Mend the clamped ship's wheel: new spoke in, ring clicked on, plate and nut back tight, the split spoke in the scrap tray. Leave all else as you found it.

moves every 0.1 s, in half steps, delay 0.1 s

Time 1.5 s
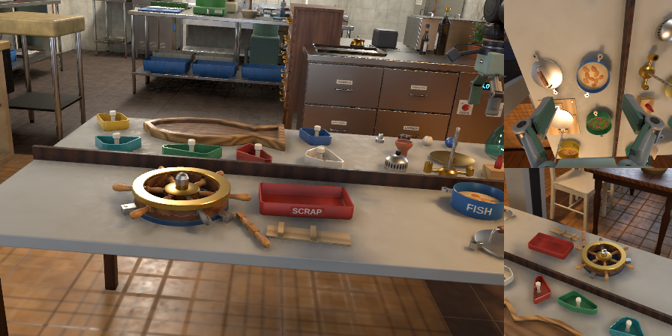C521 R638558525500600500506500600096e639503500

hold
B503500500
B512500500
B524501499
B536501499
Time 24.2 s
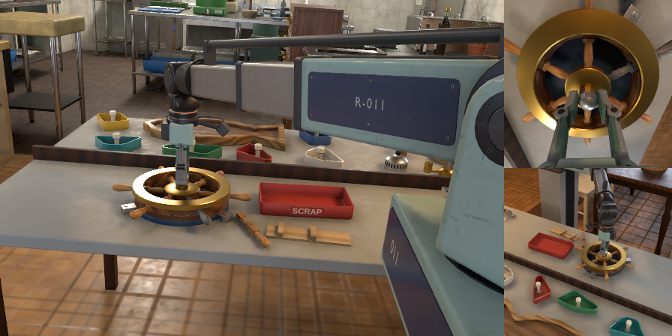C521 R466605511500600500511500401030e478544490

R500500500500346500500
R500500500500344500500
R500500500500344500500
R500500500500344500500
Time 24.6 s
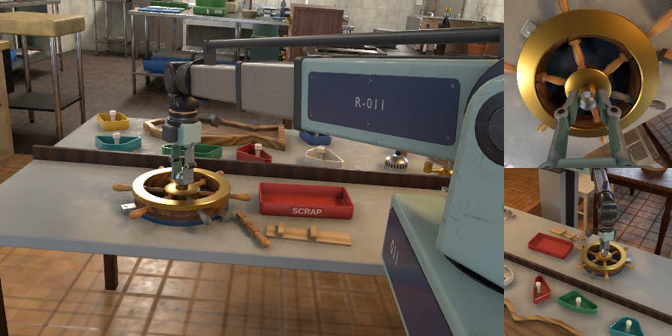C521 R466605511500600500578500438030e478544490

R500500500500344500500
R500500500500344500500
R500500500500344500500
R502500499500346500500
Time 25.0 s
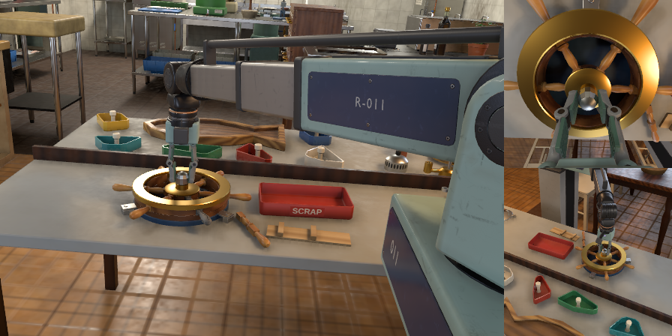C521 R466605511500600500599500514030e478544490

R502500499500346500500
R502500499500346500500
R502500499500344500500
R503500500500344500500
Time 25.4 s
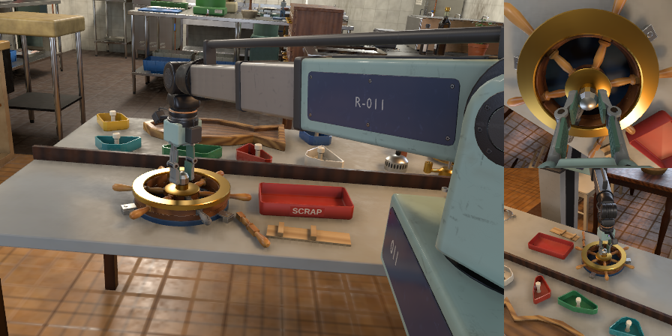C521 R466605511500600500559500581030e478544490

R503500500500344500500
R503500500500344500500
R503500500500344500500
R501500502500344500500
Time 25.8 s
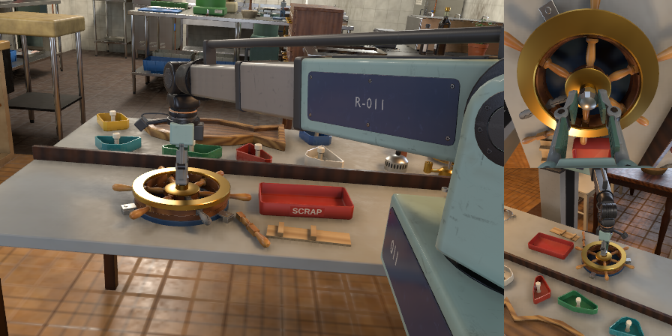C521 R466605511500600500482500598030e478544490

R501500502500346500500
R501500502500346500500
R501500502500346500500
R501500502500344500500
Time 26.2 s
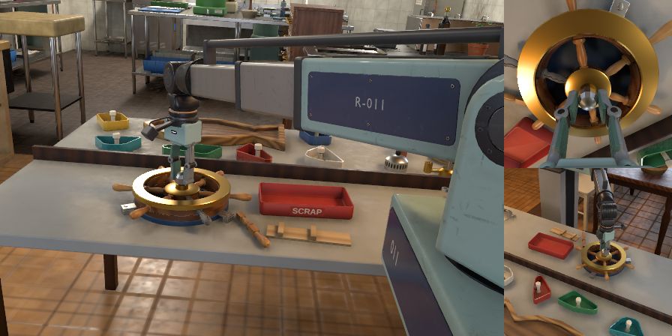C521 R466605511500600500417500556030e478544490

R501500502500368500500
R501500502500410500500
hold
hold
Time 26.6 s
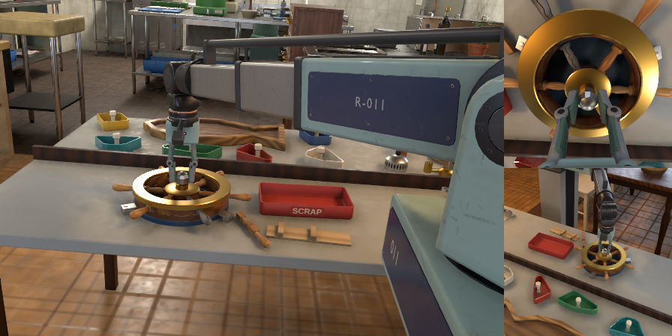C521 R466605511500600500401500488030e478544490

hold
hold
hold
R501500502500502500511
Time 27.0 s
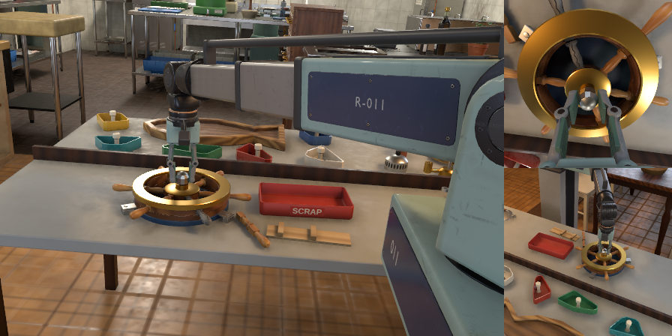C521 R466605511500600500402500479030e478544490

hold
hold
hold
R500500500500500500500
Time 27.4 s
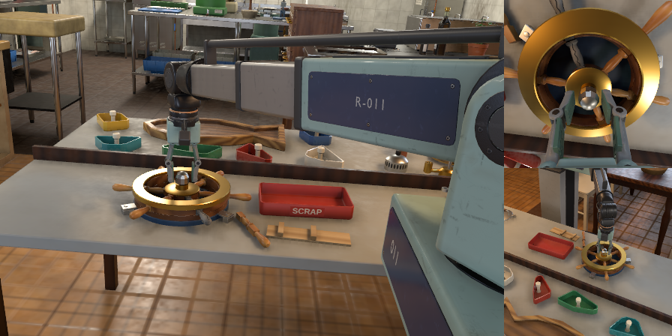C521 R466605511500600500402500480041e479544490

hold
R500500500500522500500
R500500500500566500500
R500500500500606500500
R500500500500634500500
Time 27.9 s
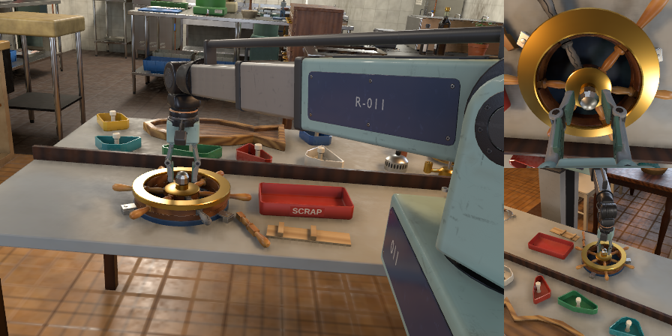C521 R466605511500600500400500496041e479544490

R500500500500644500500
R500500500500650500500
R500500500500650500500
R500500500500652500500
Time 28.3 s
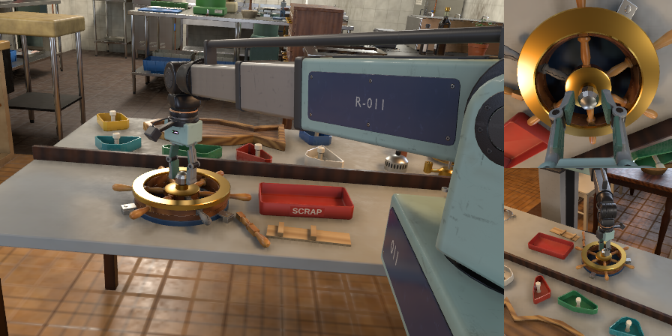C521 R466605511500600500423500564041e479544490

R500500500500652500500
R500500500500652500500
R500500500500652500500
R498500501500652500500
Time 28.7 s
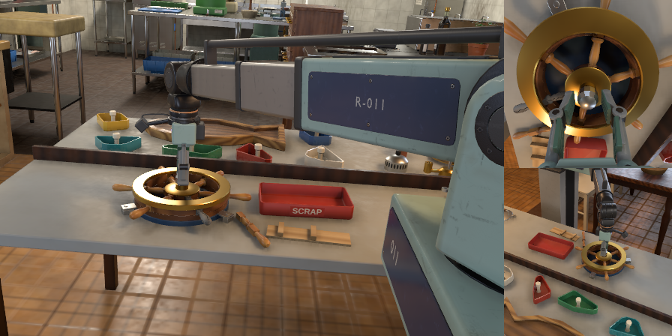C521 R466605511500600500492500600041e479544490

R498500501500652500500
R500500500500650500500
R500500500500650500500
R500500500500650500500
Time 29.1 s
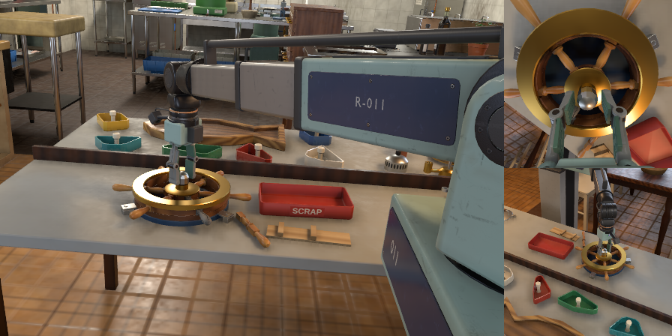C521 R466605511500600500565500576041e479544490

R500500500498652501500
R500500500498652501500
R500500500500652500500
R500500500500652500500
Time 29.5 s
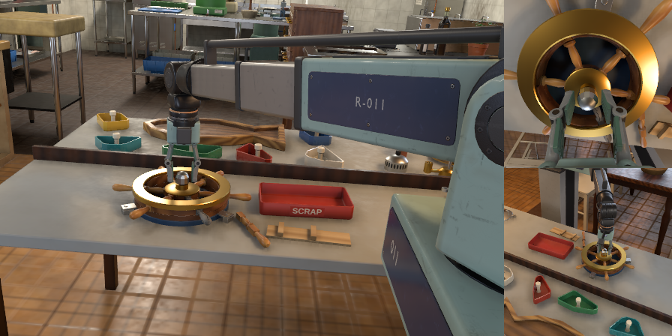C521 R466605511500600500600500508041e479544490

R500500500500652500500
R500500500500652500500
R500500500500652500500
R500500500500652500500
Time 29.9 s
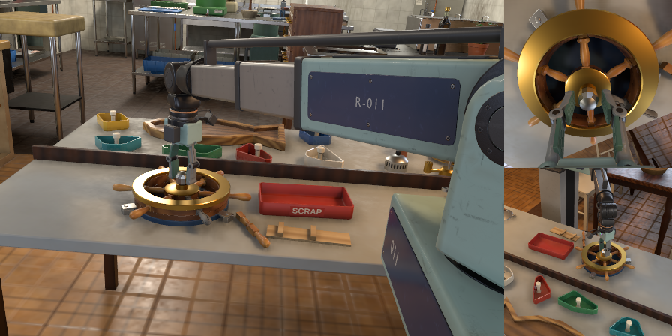C521 R466605511500600500576500435041e479544490

R500500500500652500500
R500500500500652500500
R500500500500634500500
R500500500500606500500
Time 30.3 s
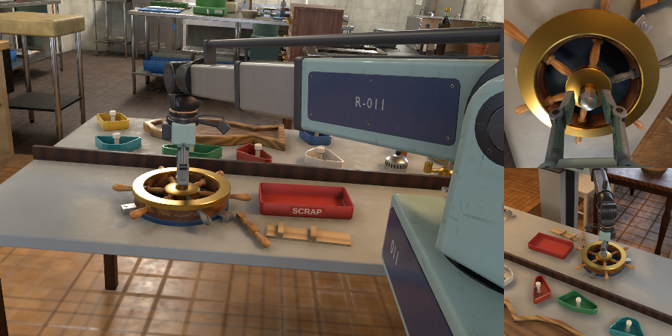C521 R466605511500600500508500400041e479544490

R500500500500570500500
hold
hold
hold
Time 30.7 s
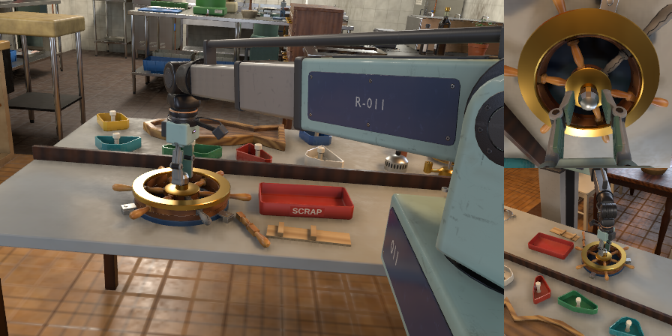C521 R466605511500600500470500405041e479544490

R500500500500502500474
hold
hold
hold
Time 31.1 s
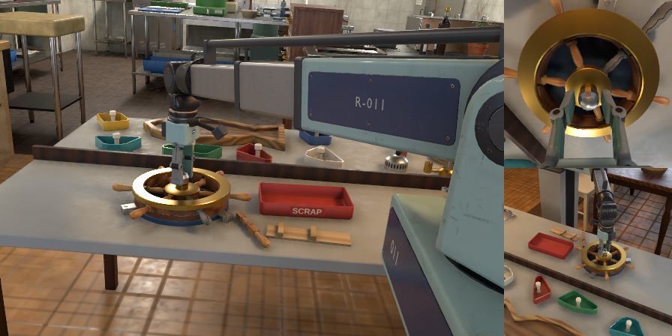C521 R466605511500600500468500405034e479544490

hold
hold
R500500500500476500500
R500500500500434500500
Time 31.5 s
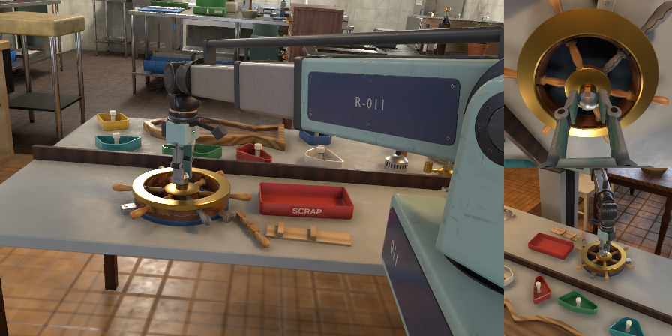C521 R466605511500600500468500405030e478544490

R501500502500390500500
R501500502500364500500
R501500502500352500500
R500500500500348500500
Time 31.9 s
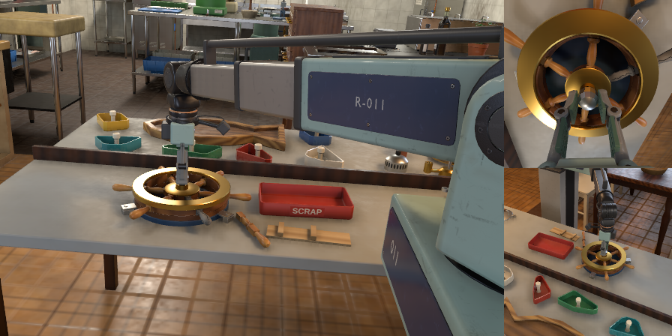C521 R466605511500600500520500402030e478544490

R500500500500346500500
R500500500500344500500
R500500500500344500500
R500500500500344500500
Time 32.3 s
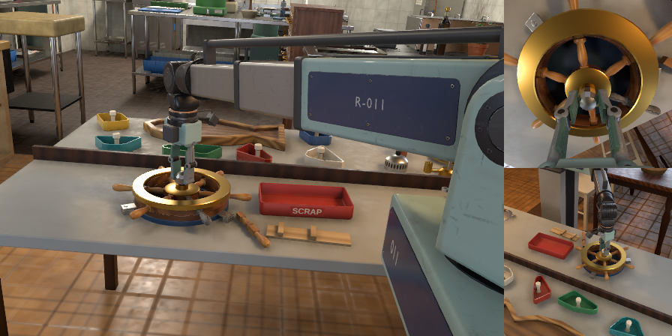C521 R466604511500600500584500446030e478544490

R500500500500344500500
R500500500500344500500
R500500500498344501500
R501500502498344501500
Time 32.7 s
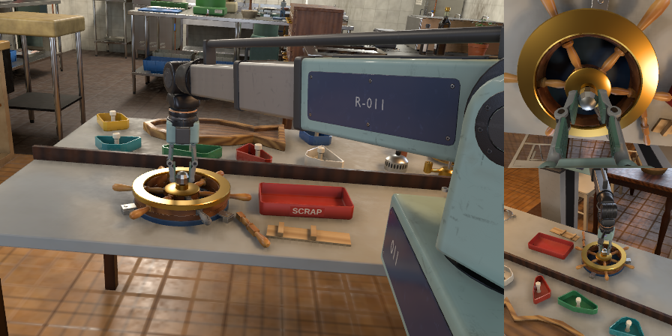C521 R466604511500600500597500524030e478544490

R501500502498346501500
R501500502498346501500
R501500502498346501500
R501500502498344501500
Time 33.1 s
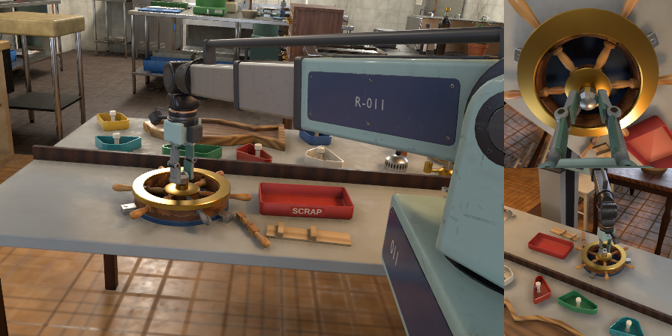C521 R466604511500600500551500586030e478544490

R501500502498344501500
R501500502498344501500
R501500502498344501500
R501500502500344500500
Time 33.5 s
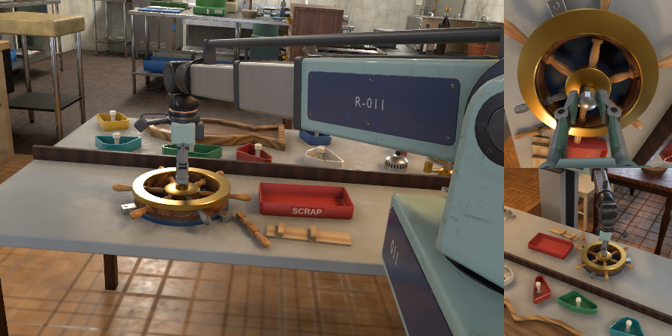C521 R466604511500600500473500596030e478544490

R501500502500346500500
R501500502500346500500
R501500502500346500500
R501500502500344500500
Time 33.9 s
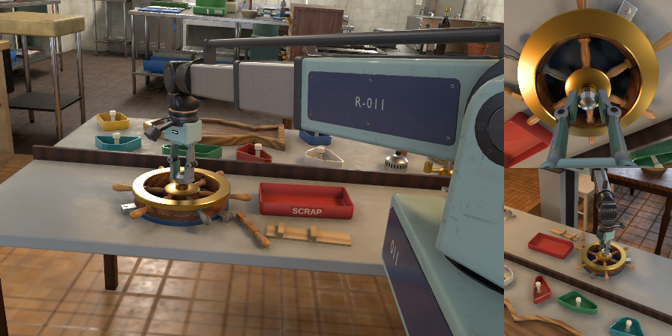C521 R466604511500600500412500547030e478544490

R501500502500368500500
R501500502500410500500
hold
hold
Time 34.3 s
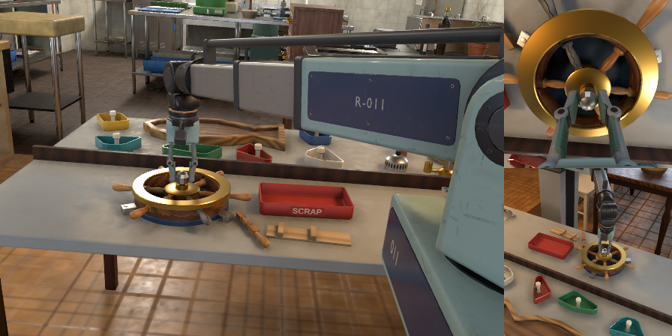C521 R466604511500600500401500485030e478544490

hold
hold
hold
R501500502500502500511
hold
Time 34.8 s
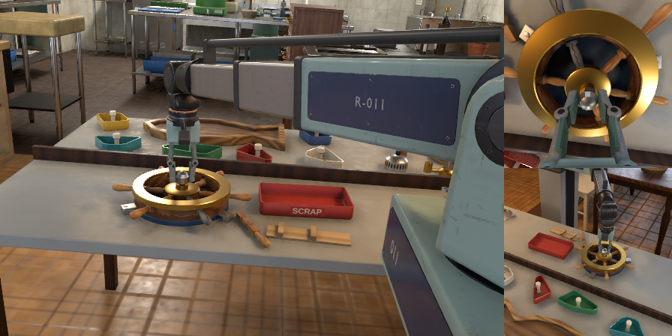C521 R466604511500600500402500479030e478544490

hold
hold
hold
hold
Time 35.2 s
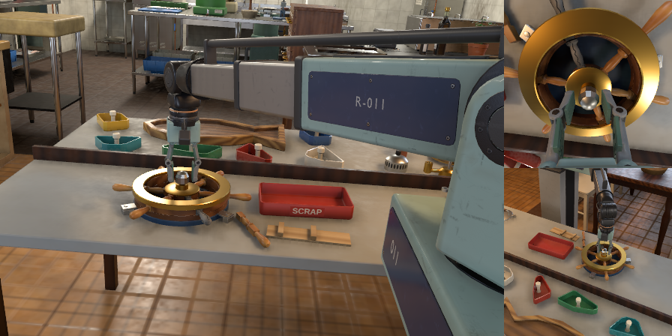C521 R466604511500600500402500480041e479544490

R500500500500524500500
R500500500500564500500
R500500500500606500500
R500500500500632500500
R500500500500644500500
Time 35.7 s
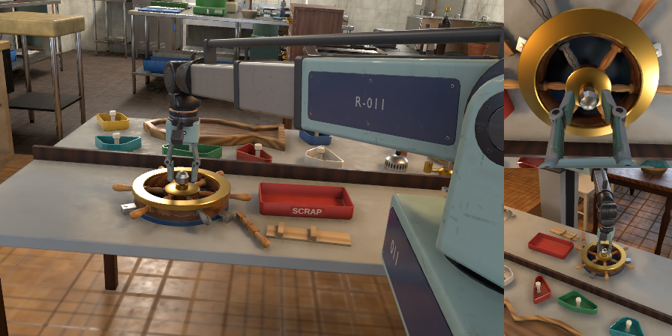C521 R466604511500600500400500504041e479544490

R500500500500650500500
R500500500500652500500
R500500500500652500500
R500500500500652500500
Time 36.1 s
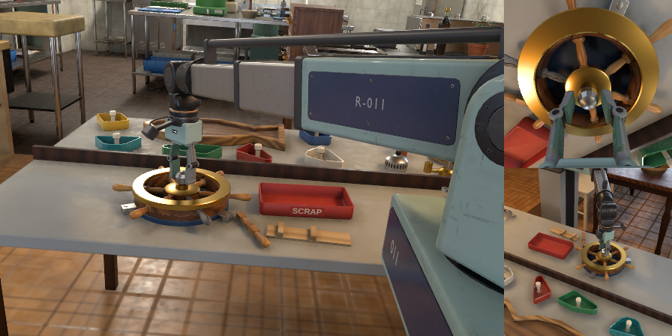C521 R466604511500600500430500572041e479544490

R500500500500652500500
R500500500500652500500
R500500500500650500500
R500500500500650500500
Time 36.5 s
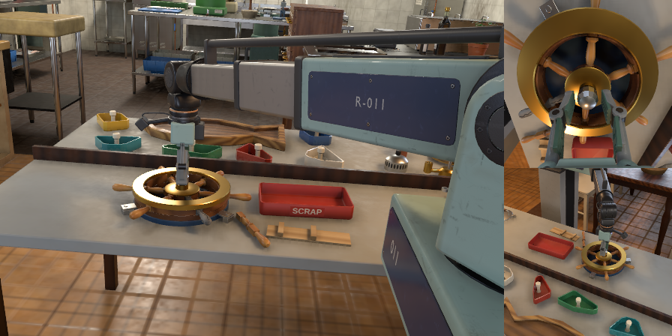C521 R466604511500600500502500600041e479544490

R500500500500652500500
R500500500500652500500
R500500500500652500500
R500500500498652501500
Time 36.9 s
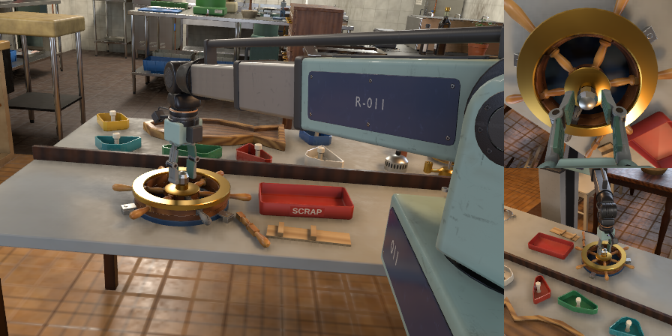C521 R466604511500600500572500570041e479544490

R500500500498652501500
R500500500500652500500
R500500500500652500500
R500500500500650500500
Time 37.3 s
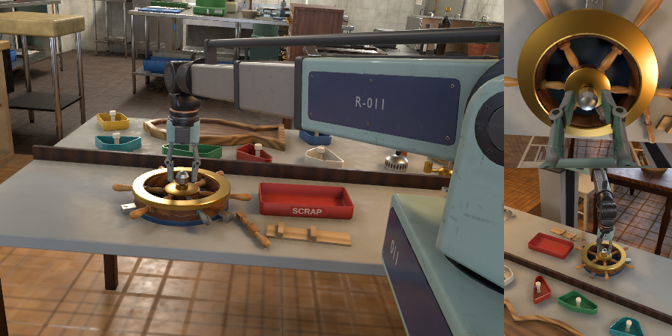C521 R466604511500600500600500498041e479544490

R500500500500650500500
R500500500500652500500
R500500500500652500500
R500500500500652500500
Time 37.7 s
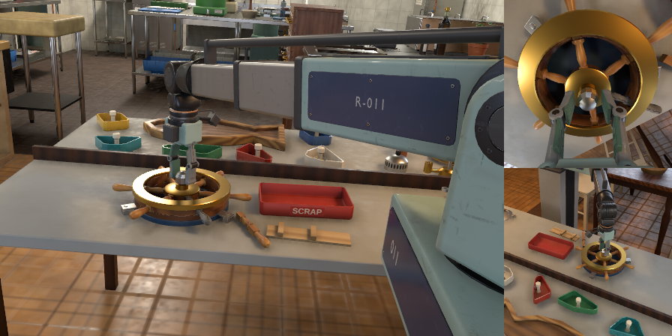C521 R466604511500600500569500428041e479544490

R500500500500652500500
R500500500500634500500
R500500500500606500500
R500500500500570500500
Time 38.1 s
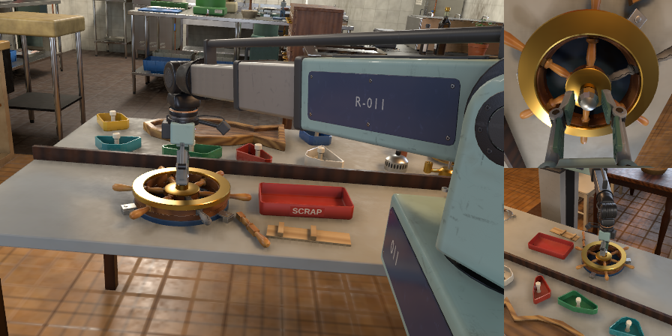C521 R466604511500600500499500400041e479544490

hold
R500500500500518500500
hold
R500500500500502500474
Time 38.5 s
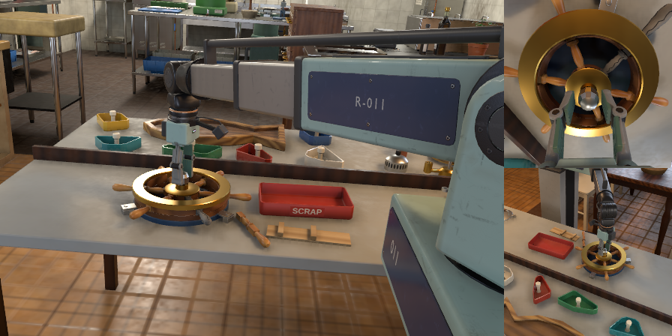C521 R466604511500600500469500405041e479544490

hold
hold
hold
hold
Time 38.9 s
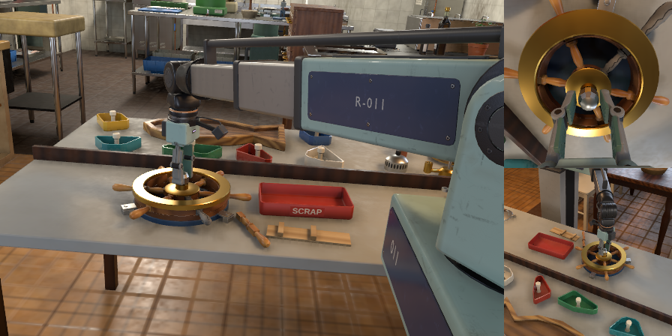C521 R466604511500600500468500405030e479544490

hold
R498500501500476500500
R498500501500434500500
R498500501500392500500
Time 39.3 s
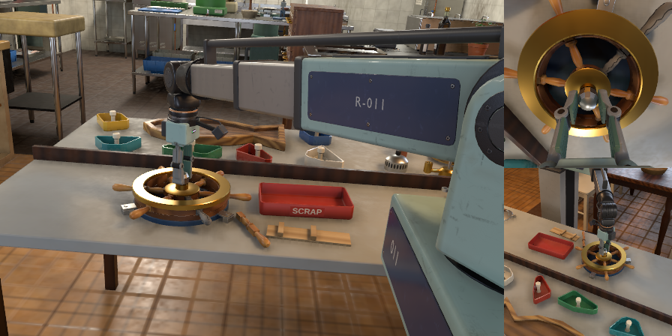C521 R466604511500600500470500405030e479544490

R500500500500364500500
R500498500500350500500
R500498500500346500500
R500498500500346500500
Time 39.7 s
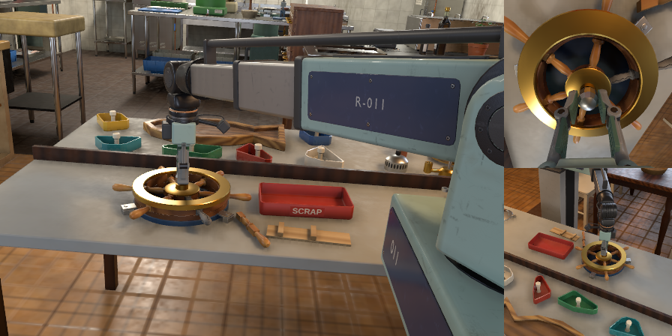C521 R466604511500600500529500404030e478544490

R500498500500346500500
R500498500500346500500
R500498500500344500500
R500498500500344500500
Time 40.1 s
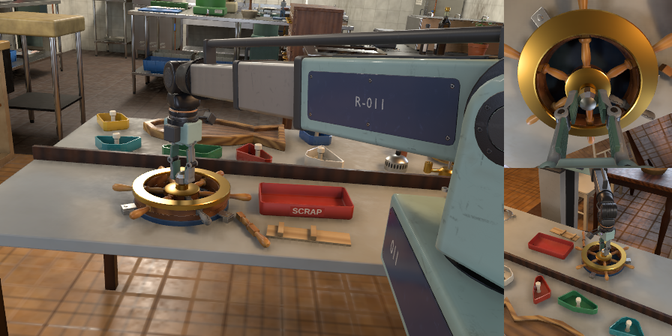C521 R466604511500600500589500454030e478544490

R500498500500344500500
R500498500498346501500
R502496499498346501500
R502496499500346500500
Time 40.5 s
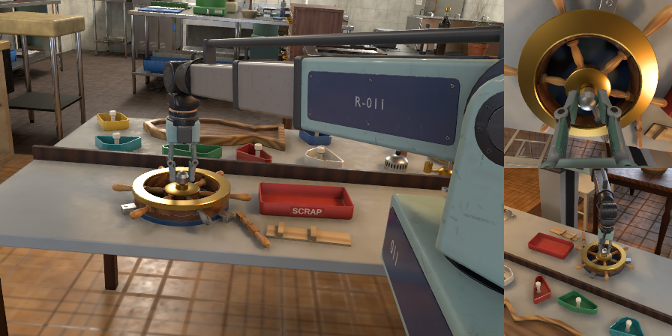C521 R466604511500600500595500533030e478544490

R502496499500344500500
R502496499500344500500
R503496500498344501500
R503496500498346501500
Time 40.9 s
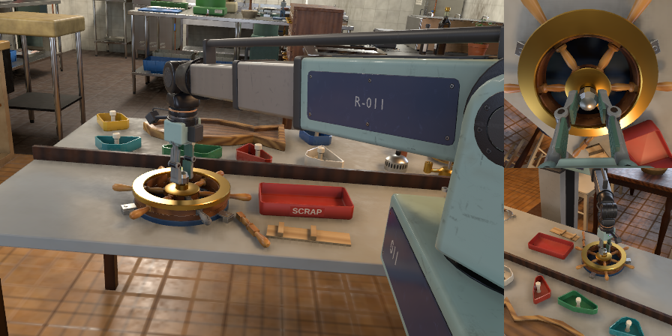C521 R465604511500600500542500591030e478543490

R503496500500346500500
R503496500500346500500
R503494500500346500500
R501494502500344500500
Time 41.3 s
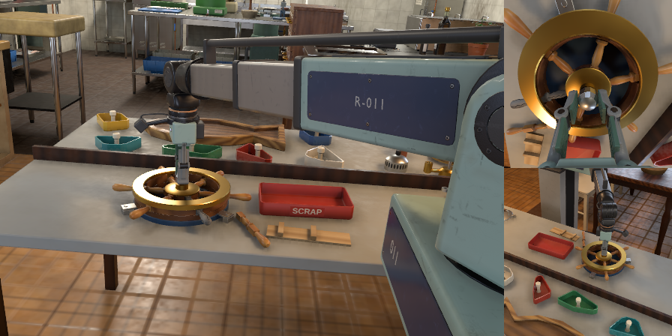C521 R465604511500600500464500593030e478543490

R501494502500344500500
R501494502500368500500
R501498502500412500500
hold
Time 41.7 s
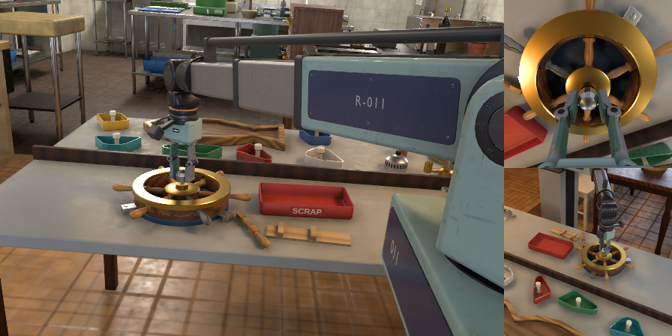C521 R466603511500600500408500540030e479543490

hold
hold
hold
hold
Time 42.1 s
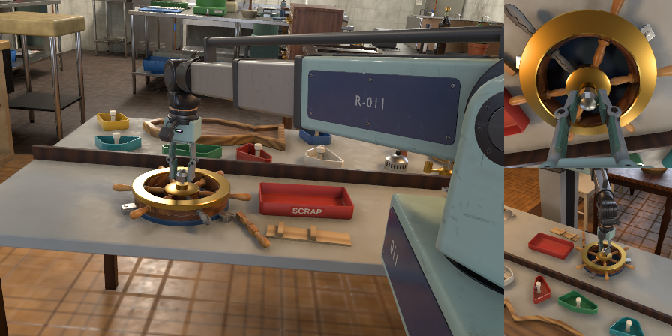C521 R466603511500600500402500521030e479543490

R501482502
R504464505500502500500
R518448517500512500500
R534446532500526500500
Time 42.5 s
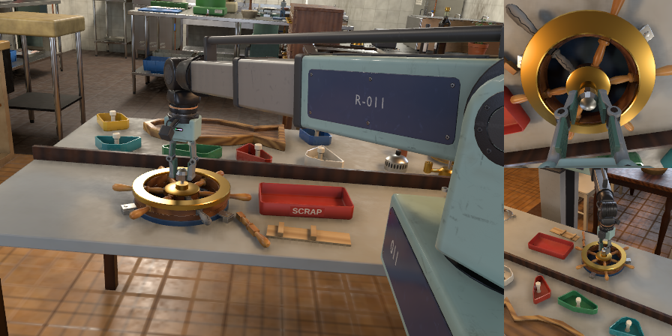C521 R466602511500600500402500521030e479541490

R561456557500548500500
R585470581500566500500
R602484601500580500500
R613494612500588500500
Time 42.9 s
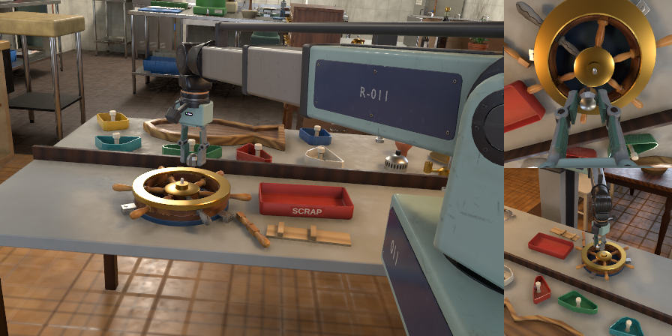C521 R473594518500600500408500539030e485535496

R620498617500592500500
R622502616500592497500
R614518609500586497500
R601540596500576497500
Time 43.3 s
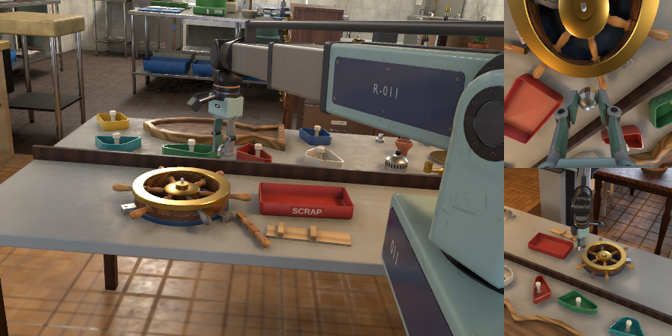C521 R490594535499600500436500576030e500535512

R576570573500558500500
R550596550500538500500
R528606527500522500500
R511602511
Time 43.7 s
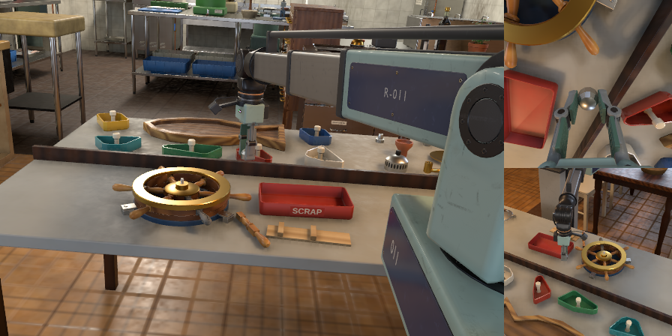C521 R504602548500600499466501594030e511542524

R505586504
R503564500
R500540500
R500520500500500500516
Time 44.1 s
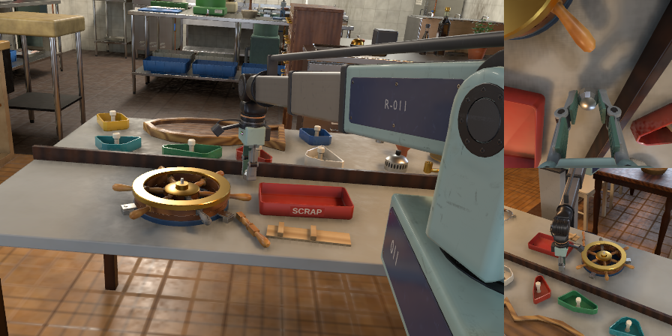C521 R505616549500600499470501595030e512555526

hold
hold
hold
hold
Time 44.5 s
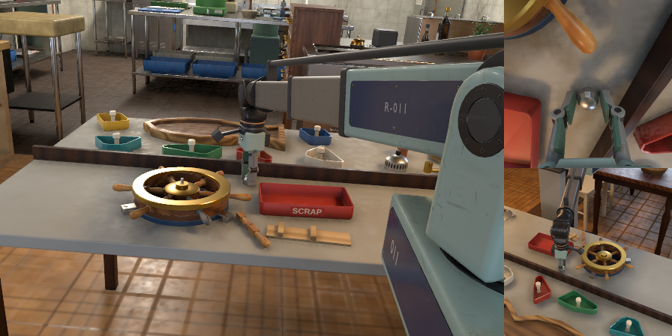C521 R505619549500600499470501595047e512557526

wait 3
R500472500
R499442498
R491406492500506500500
R481390479500514500500
